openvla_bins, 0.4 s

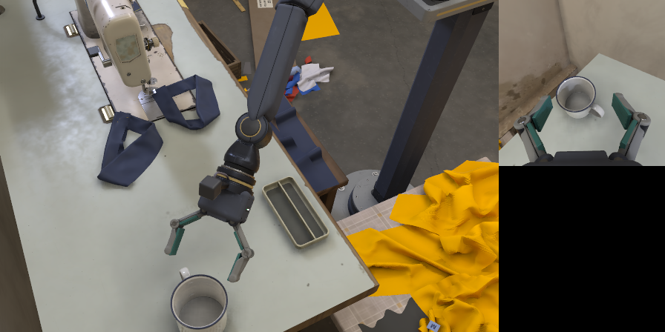R -75 156 759, -36 93 -7, -91 -33 25, 96. Camera 812, 1 -61 -79

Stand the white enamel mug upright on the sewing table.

133 139 119 118 131 141 255
